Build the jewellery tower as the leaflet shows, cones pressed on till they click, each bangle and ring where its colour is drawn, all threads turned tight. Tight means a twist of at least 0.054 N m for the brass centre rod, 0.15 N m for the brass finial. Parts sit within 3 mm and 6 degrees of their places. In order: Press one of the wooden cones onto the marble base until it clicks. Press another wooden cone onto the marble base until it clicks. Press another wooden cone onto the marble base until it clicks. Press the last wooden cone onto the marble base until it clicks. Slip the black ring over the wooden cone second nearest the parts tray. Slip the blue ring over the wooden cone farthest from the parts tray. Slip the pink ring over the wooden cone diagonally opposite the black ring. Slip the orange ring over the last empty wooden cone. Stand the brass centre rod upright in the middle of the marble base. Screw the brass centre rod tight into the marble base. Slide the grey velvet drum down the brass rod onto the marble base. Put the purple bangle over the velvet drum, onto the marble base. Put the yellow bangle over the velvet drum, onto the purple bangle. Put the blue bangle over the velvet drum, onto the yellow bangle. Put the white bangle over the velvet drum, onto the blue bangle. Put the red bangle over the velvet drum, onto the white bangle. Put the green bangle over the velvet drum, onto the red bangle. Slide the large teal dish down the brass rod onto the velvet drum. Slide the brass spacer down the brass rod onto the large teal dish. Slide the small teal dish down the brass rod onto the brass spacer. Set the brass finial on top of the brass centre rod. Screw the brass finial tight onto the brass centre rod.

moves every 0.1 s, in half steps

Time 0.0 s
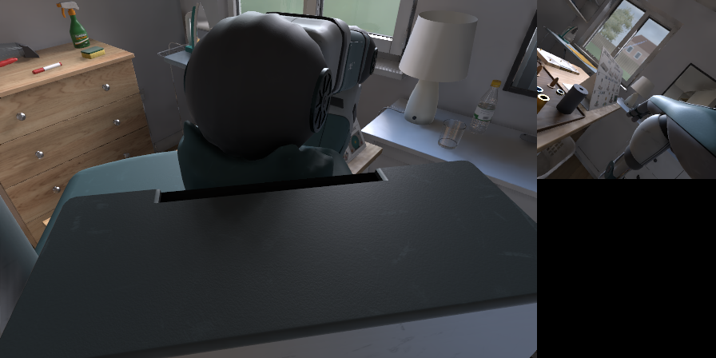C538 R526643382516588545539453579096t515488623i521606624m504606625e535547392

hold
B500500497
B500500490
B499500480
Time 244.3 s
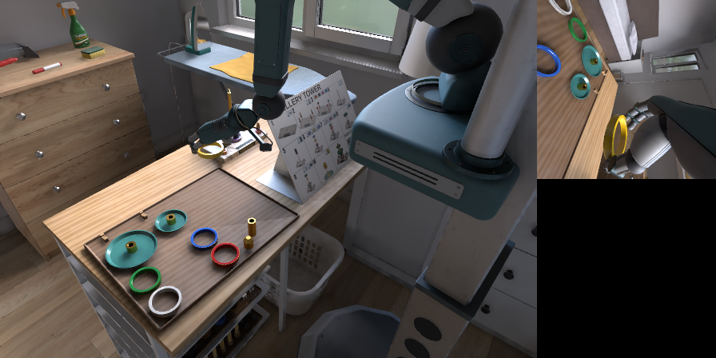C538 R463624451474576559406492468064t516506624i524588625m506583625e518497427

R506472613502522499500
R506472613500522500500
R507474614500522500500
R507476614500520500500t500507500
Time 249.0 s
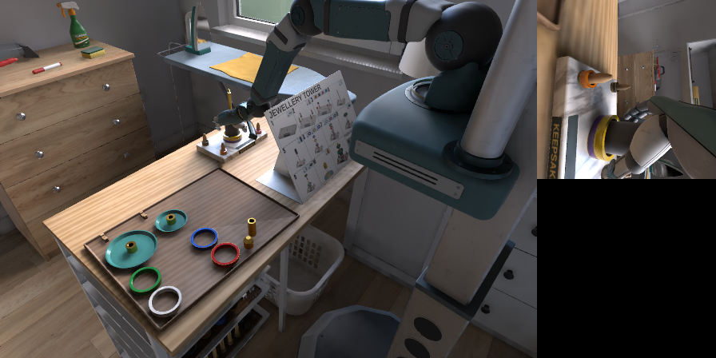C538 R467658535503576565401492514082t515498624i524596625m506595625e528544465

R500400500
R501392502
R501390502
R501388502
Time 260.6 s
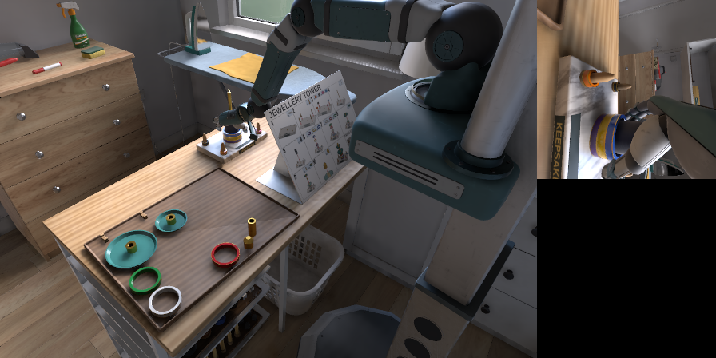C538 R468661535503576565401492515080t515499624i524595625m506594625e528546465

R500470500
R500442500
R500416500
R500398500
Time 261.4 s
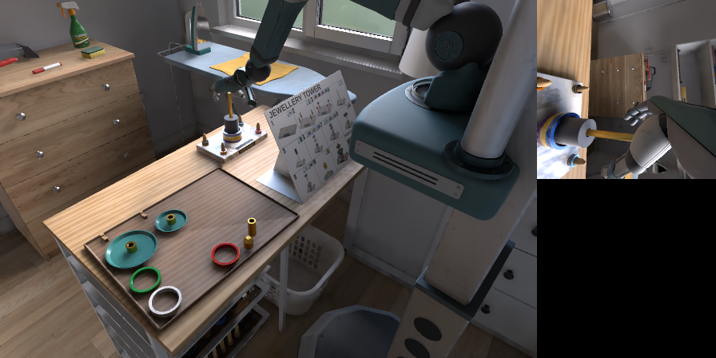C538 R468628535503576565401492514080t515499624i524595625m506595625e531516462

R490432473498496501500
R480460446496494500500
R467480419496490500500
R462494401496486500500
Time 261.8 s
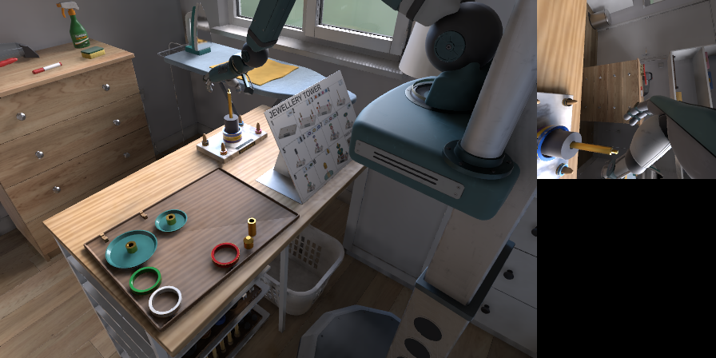C538 R464618524500577563401491510080t515499624i524595625m506595625e530506455

R464502392496486500500
R467506393494486502500
R467510393494486502500
R466512391494486502500
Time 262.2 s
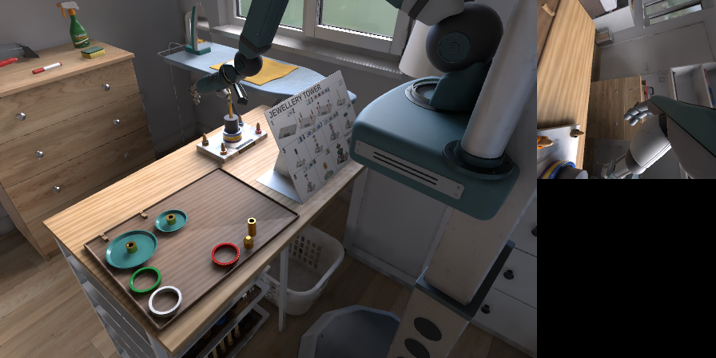C538 R457619502493580560400491500080t515499624i524595625m506595625e526501447

R467512390493484500500
R472512390494484499500
R474514389493484500500
R474516389494484502500
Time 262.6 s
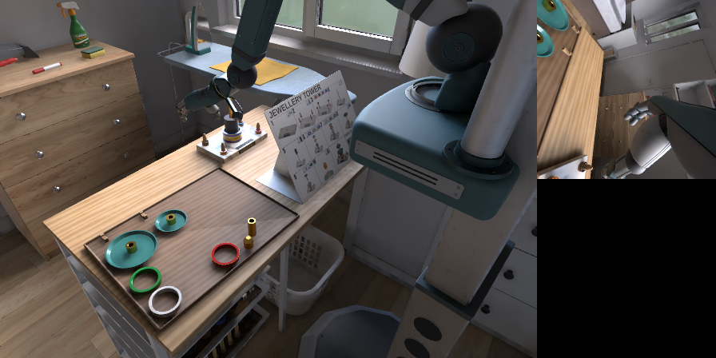C538 R451621479486582556401491490080t515499624i524595625m506595625e521500438

R475516390494484499500
R478518388494484499500
R478518388493484500500
R480520387494482499500
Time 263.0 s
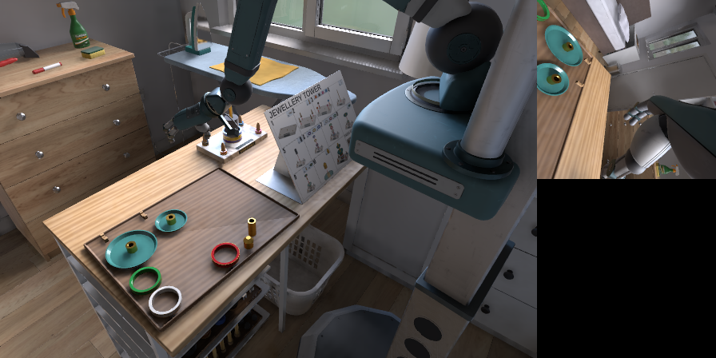C538 R446625457480584550403490478080t515499624i524595625m506595625e517500428

R480520387494482499500
R482522388494482499500
R485522388494482499500
R487524387494482499500
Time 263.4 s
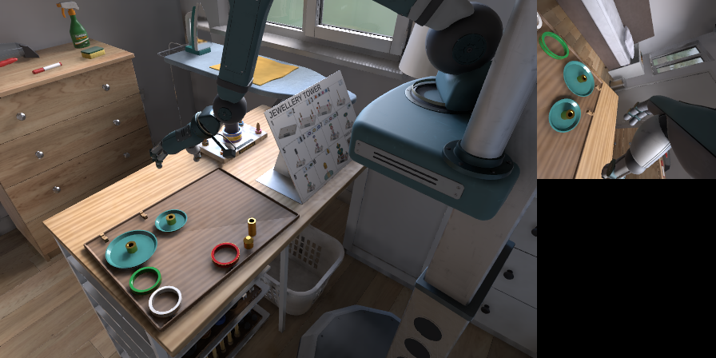C538 R443630434475586545406490466080t515499624i524595625m506595625e512503417

R489524386494482499500
R489526386494482499500
R491528387494482499500
R491528387494482499500
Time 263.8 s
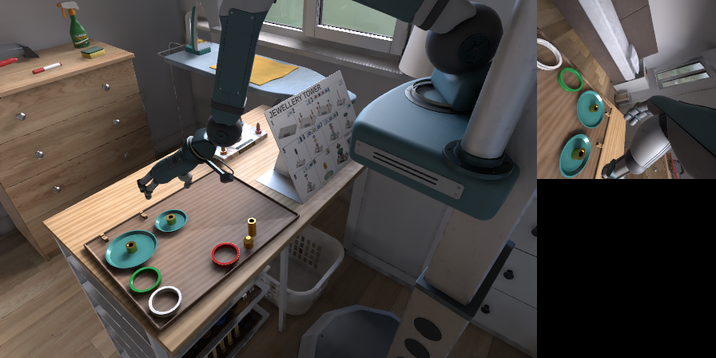C538 R441635411471588538411490455080t515499624i524595625m506595625e509507406

R494530387493482497500
R495532389493484497500
R498534390495484496500
R499536391496482498500
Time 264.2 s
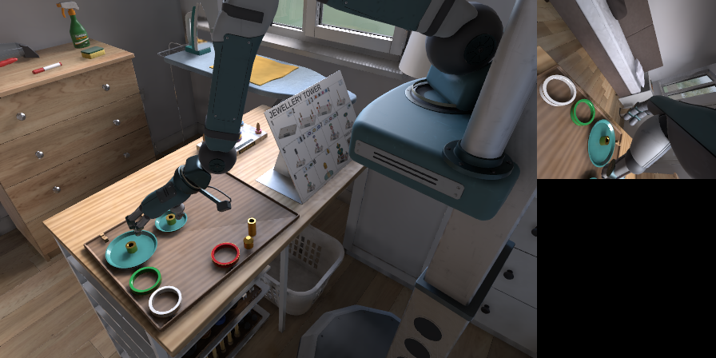C538 R440642388469590531417490445080t515499624i524595625m506595625e507512394

R501542390496482498500
R503548394496484498500
R505552397496486498500
R508556412496488498500
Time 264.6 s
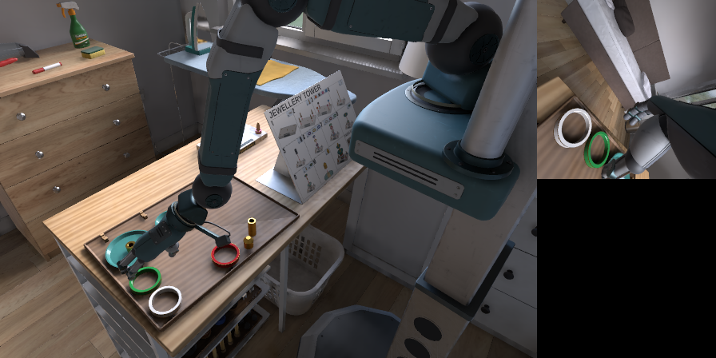C538 R440652367467591525424490436080t515499624i524595625m506595625e506522382

R507558434496490498500
R505550456
R504534476
R502518492
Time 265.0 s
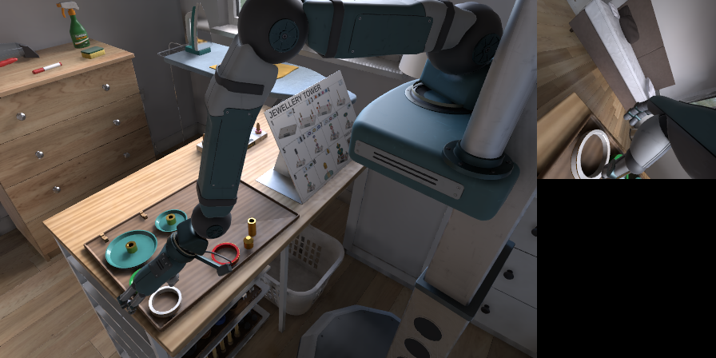C538 R441662357467592523427490433080t515499624i524595625m506595625e506532377

hold
hold
hold
R501512497
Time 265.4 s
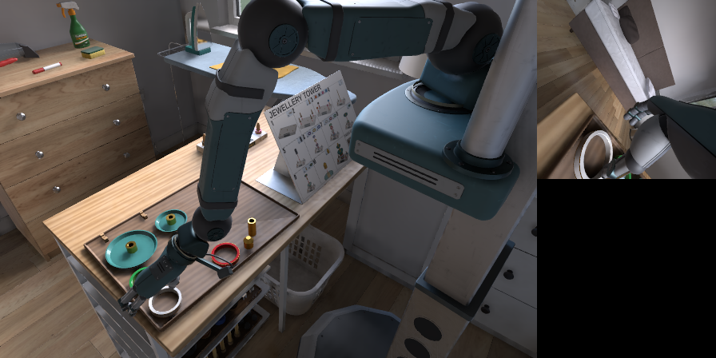C538 R441663357467592522427490433080t515499624i524595625m506595625e505533377

R501526497
R500532500
R500530500
R500524500
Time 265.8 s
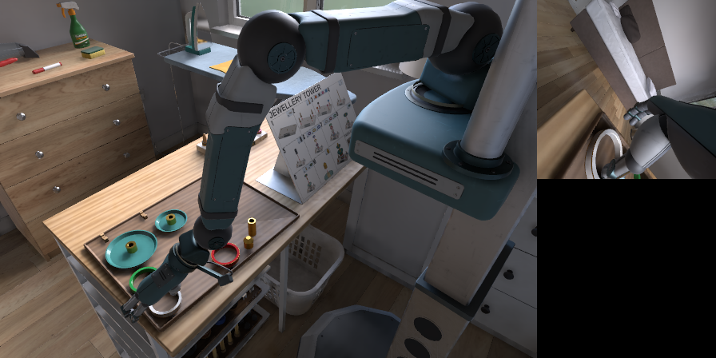C538 R441669357467592522427490433080t515499624i524595625m506595625e505538376

R503520501
R508512505
R514504510
R516500514
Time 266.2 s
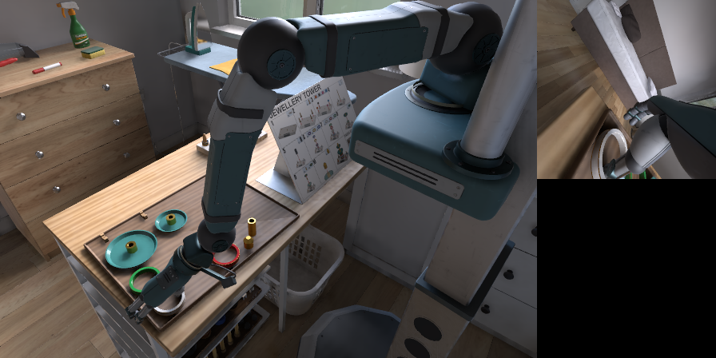C538 R443671358467592522427490433080t515499624i524595625m506595625e505541377

R515496512
R509484506
R504470502501498502500
R503466505508492509500
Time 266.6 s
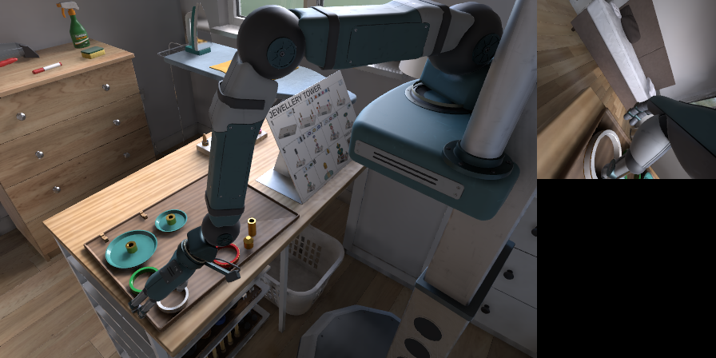C538 R444667359466591523427490432080t515499624i524595625m506595625e505537377

R511474510514484515500
R516482514519480519500
R516488514521480522500
R514492515521480522500
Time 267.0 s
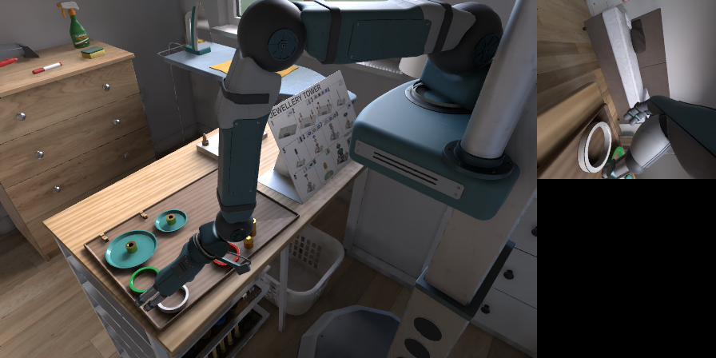C538 R446663362450581529439490421080t515499624i524595625m506595625e505534377

R513496513520482520500
R509500511514488515500
R507504507508492509500
R502502503505496504500
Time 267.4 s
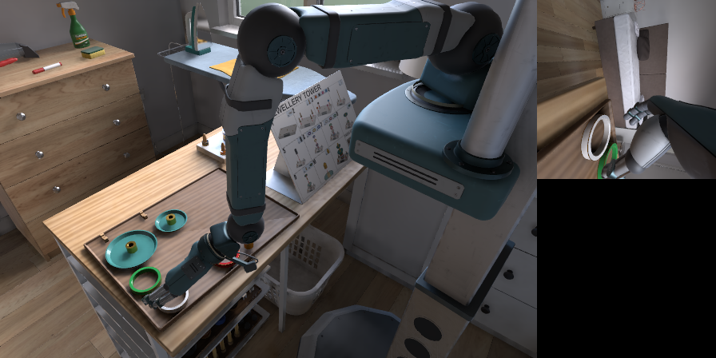C538 R448663364440573532447492416080t515499624i524595625m506595625e505536377

R501500502
hold
hold
R502512503
R505524504
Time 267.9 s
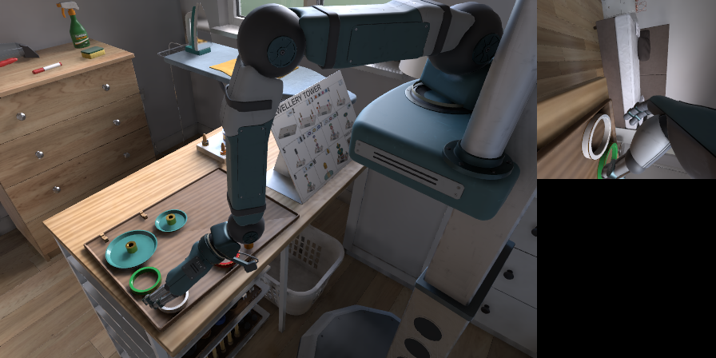C538 R448664364440573532447493416080t515499624i524595625m506595625e505537377

R505534504
R501536502
R500530500
R500520500
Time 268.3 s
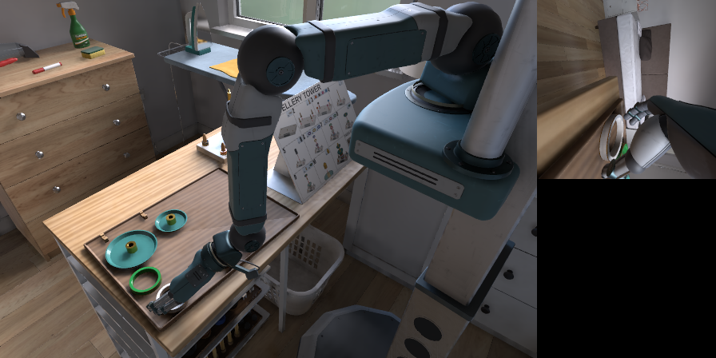C538 R448670364440573532447493416080t515499624i524595625m506595625e505544377

R502510499
hold
hold
hold
Rt500505500i500494500m500495500
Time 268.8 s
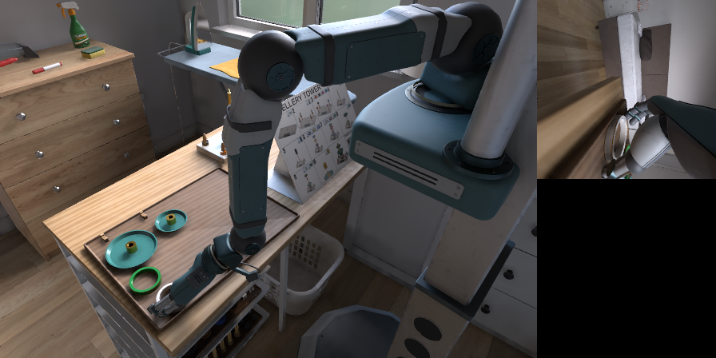C538 R449672364440573532447493416080t515499624i524595625m506594625e505545377

R501500502
Rt500505500i500494500m500495500
Rt500505500i500495500m500495500
Rt500501500i500499500m500499500
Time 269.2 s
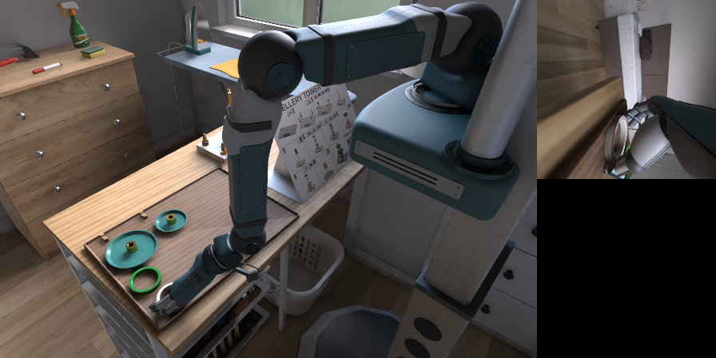C538 R449672364440573532447493416068t515505624i524588625m506588625e505545377

Rt500504500i500498500m500499499
Rt501508500i500496500m500498499
Rt501511500i499494500m500496499
R500488500t501509500m500497500
R498468501t501511500i499491500m500496500
R497444514501502502500i500490500
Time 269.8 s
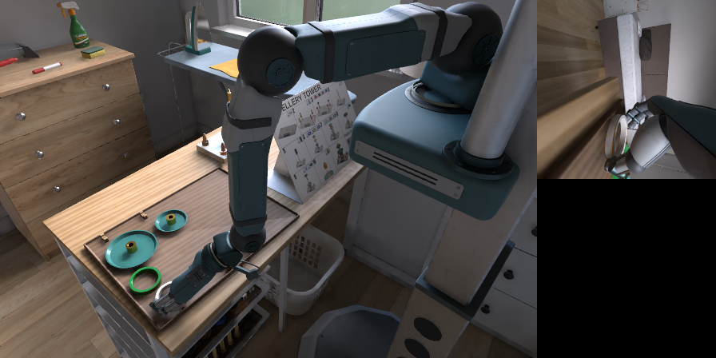C538 R449669364440573532447493416064t515507624i524589625m506584624e505542377

R496424534500506500500m500497500
R492416555500512500500t500510500
R490420573500516500500t500509500i499491500m500499500
R491430589500518500500t501507500i499492500m500501500
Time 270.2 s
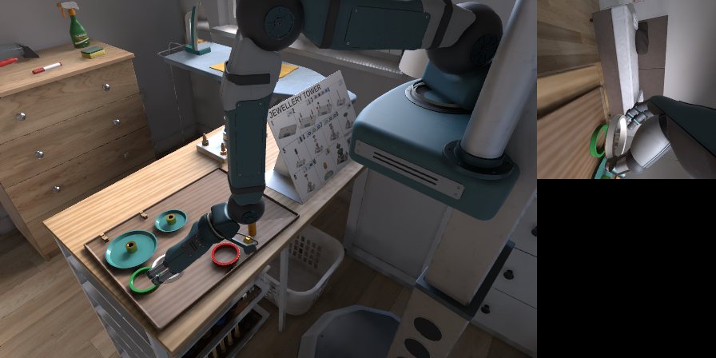C538 R447653374442573536441492420063t514507624i525588625m506581625e505527383

R492438598500520500500t502506500i499493500
R492444603500520500500t502505500m500502500
R494448606500522500500
R497452609500522500500
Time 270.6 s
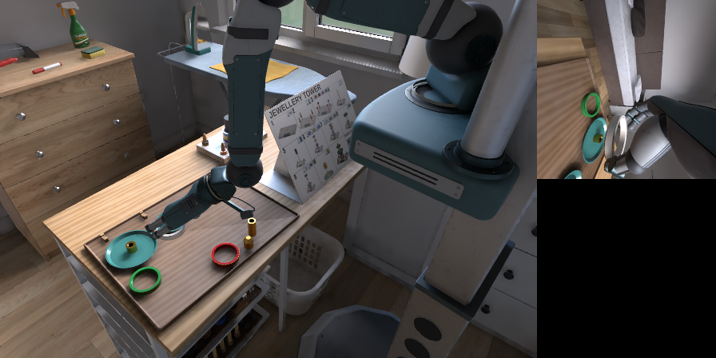C538 R446641394448573544430492429064t515506624i524588625m506583624e506515395

R498456611500522500500t500507500i499493500
R499460610500522500500t500508500i499492500m500499500
R501462613502522499500t500509500
R504464614502522499500
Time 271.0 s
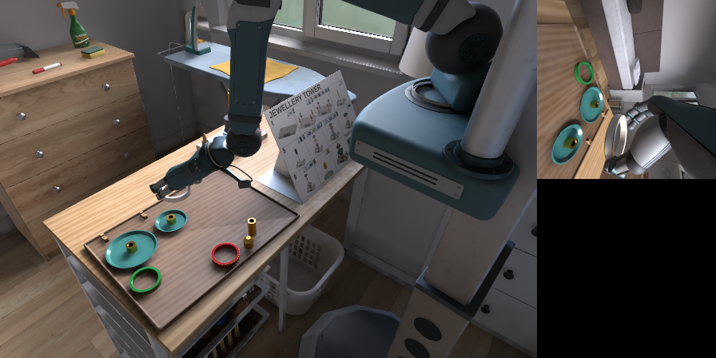C538 R446632417455573551420492441064t515506624i524588625m506583625e509507408

R504466614501522502500t501508500i499493500
R507468614500522500500
R509468613500522500500t502507500m500501500
R510470615500522500500
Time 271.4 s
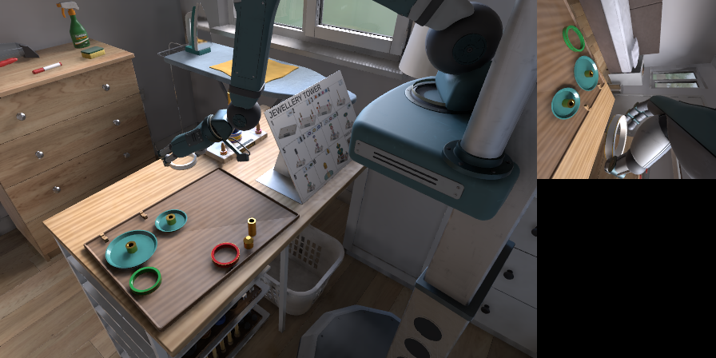C538 R447626440464573558411492455064t515506624i524588625m506583625e513502419

R513472616500522500500t501506500
R514474615500522500500t501507500
R516474613500522500500t500508500
R516476613500520500500i499492500m500499500
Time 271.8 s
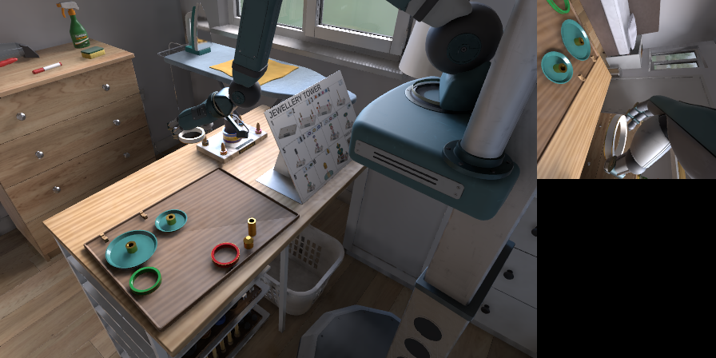C538 R449620463474573563405492469064t515506624i524588625m506583624e519499430

R517476615501520502500t500509500
R521478615500520500500
R524480615500520500500t501508500i499493500
R526482614500520500500
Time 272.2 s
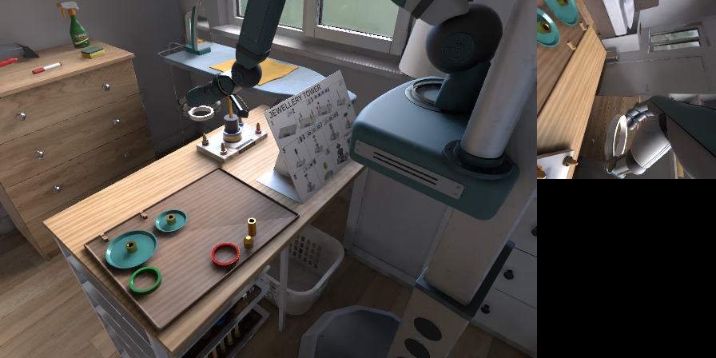C538 R453616486483573566402492484064t515506624i524588625m506583625e524498439

R526484614500520500500
R528486613502518499500t501507500
R529488612502518499500
R533490610501518502500
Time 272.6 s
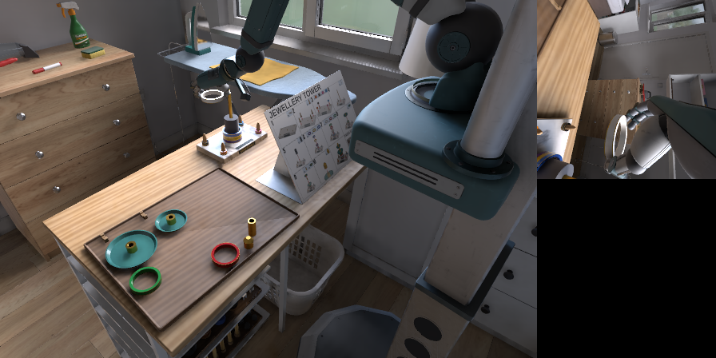C538 R458613509493573568400493497064t515506624i524588625m506583625e528499448

R535492610501518502500
R534498602500516500500
R530504588500514500500
R523510561500510500500
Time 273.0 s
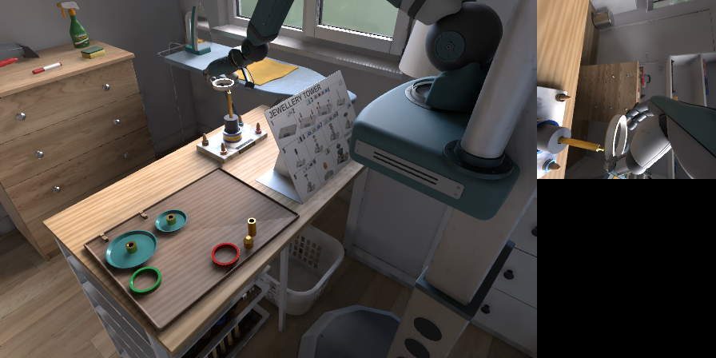C538 R465612530500573568401492509064t515506624i524588625m506583625e532504456

R514512534
R508510516
R503504505
hold
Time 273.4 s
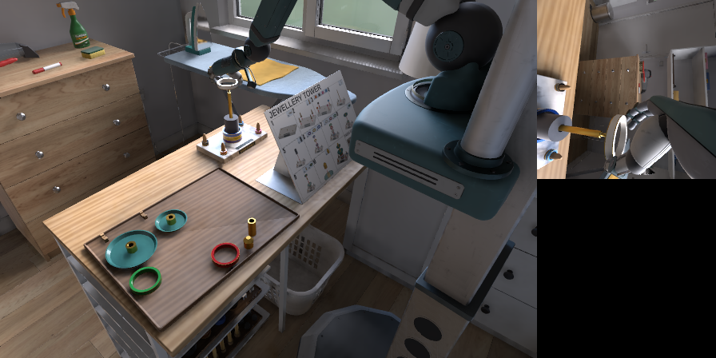C538 R467614535502573568401493511064t515506624i524588625m506583625e533507459

R502500499500500500500
hold
R500508500
R502526499
R501550497
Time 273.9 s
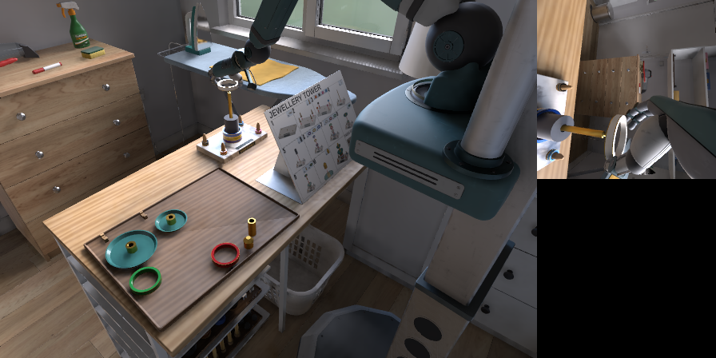C538 R467617535502573568401493511064t515506624i524588625m506583625e532508459

R502572499
R500590500
R500600500
R499602498
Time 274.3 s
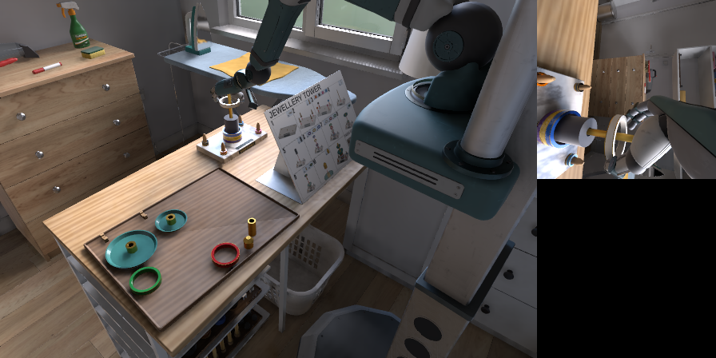C538 R467634535502573568401493511064t515506624i524588625m506583625e529522463

R501602497
R499592498
R499576498
R499552498
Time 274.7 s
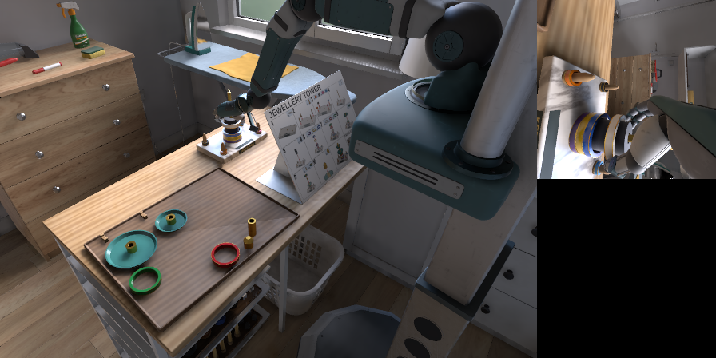C538 R467653535502573568401493511064t515506624i524588625m506583625e528539465

R501532497
R499516498
hold
hold
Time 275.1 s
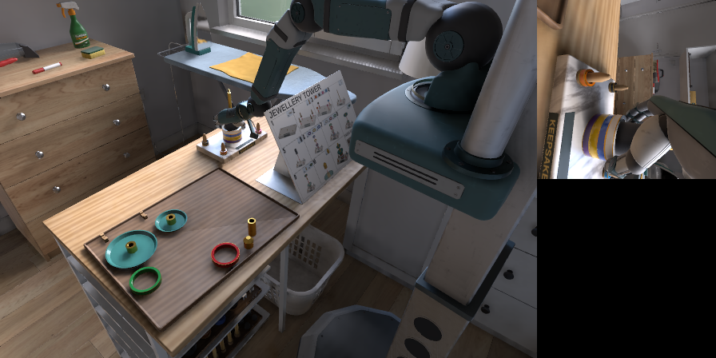C538 R467658535502573568401493511064t515506624i523588625m506583625e527544465

hold
Rt500503500i500497500
Rt499500500i500499500
Rt500498500i500502500m500502500
Rt500496500i500504500m500505500
Rt501493500i500508500m500511500
Ri500505500
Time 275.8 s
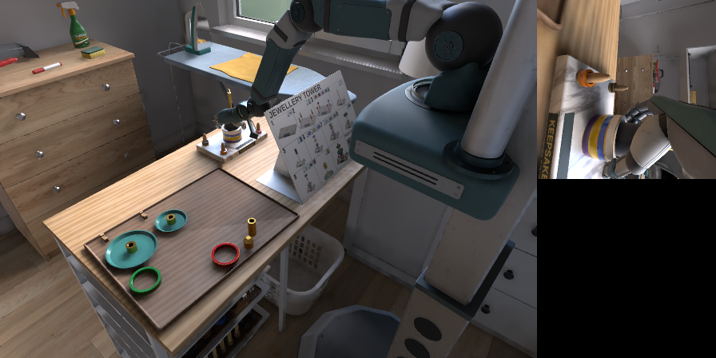C538 R467658535502573568401493511077t515500624i524595625m506590625e527544465

Rt501497500i500502500
hold
R500488500t500501500m500501501
R500468500
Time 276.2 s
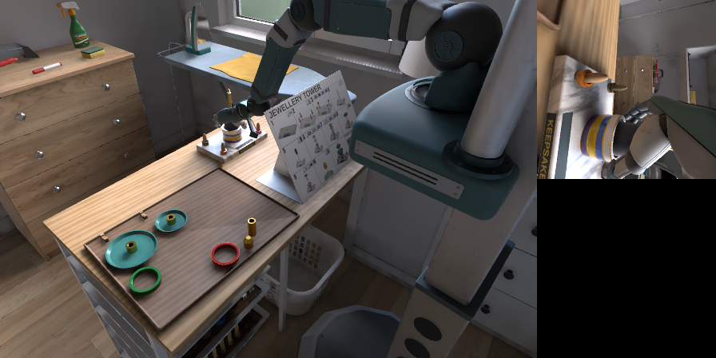C538 R467656535502573568401492511081t515499624i524595625m506594625e527543465

R500440500
R500414500
R500394500
R503388501
